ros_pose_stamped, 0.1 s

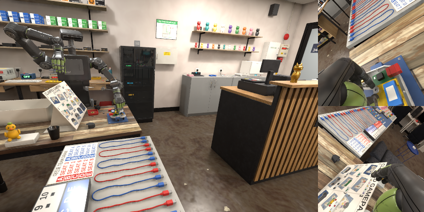R 424 -44 1107, 0 0 -100, 100 0 0, 96, tips 15 -12 123, 21 106 124, 4 106 125, -13 107 122, -28 104 102. L 596 313 805, -1 0 -100, -99 -12 1, 3, tips 14 -34 123, 16 -61 124, 7 -43 68, -10 -40 60, -22 -39 55. Base. Camera 1747 138 1244, -86 40 -32, 41 91 4
right_pose: {position: {x: 0.4236, y: -0.0440, z: 1.1069}, orientation: {x: 0.707, y: 0.707, z: -0.001, w: 0.001}}
right_gripper: {position: 0.0960}
right_thumb: {thumb_x: 0.0150, thumb_y: -0.0120, thumb_z: 0.1231}
right_index: {index_x: 0.0211, index_y: 0.1056, index_z: 0.1242}
right_middle: {middle_x: 0.0040, middle_y: 0.1063, middle_z: 0.1253}
right_ring: {ring_x: -0.0125, ring_y: 0.1067, ring_z: 0.1216}
right_little: {little_x: -0.0281, little_y: 0.1044, little_z: 0.1022}
left_pose: {position: {x: 0.5965, y: 0.3133, z: 0.8054}, orientation: {x: 0.747, y: -0.665, z: -0.001, w: 0.004}}
left_gripper: {position: 0.0027}
left_thumb: {thumb_x: 0.0143, thumb_y: -0.0344, thumb_z: 0.1234}
left_index: {index_x: 0.0160, index_y: -0.0612, index_z: 0.1243}
left_middle: {middle_x: 0.0066, middle_y: -0.0431, middle_z: 0.0678}
left_ring: {ring_x: -0.0096, ring_y: -0.0400, ring_z: 0.0601}
left_little: {little_x: -0.0216, little_y: -0.0390, little_z: 0.0545}
base: {forward: 0.0000, left: 0.0000, turn_left: 0.000}

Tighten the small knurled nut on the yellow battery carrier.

right_pose: {position: {x: 0.4241, y: -0.0444, z: 1.1064}, orientation: {x: 0.707, y: 0.707, z: -0.001, w: 0.000}}
left_pose: {position: {x: 0.5962, y: 0.3097, z: 0.8059}, orientation: {x: 0.853, y: -0.522, z: 0.000, w: 0.000}}
left_gripper: {position: 0.0000}
left_thumb: {thumb_x: 0.0163, thumb_y: -0.0444, thumb_z: 0.1204}
left_index: {index_x: 0.0170, index_y: -0.0552, index_z: 0.1223}
left_middle: {middle_x: 0.0066, middle_y: -0.0441, middle_z: 0.0688}
left_ring: {ring_x: -0.0096, ring_y: -0.0410, ring_z: 0.0611}
left_little: {little_x: -0.0206, little_y: -0.0400, little_z: 0.0555}
base: {forward: -0.0002, left: 0.0000, turn_left: 0.000}
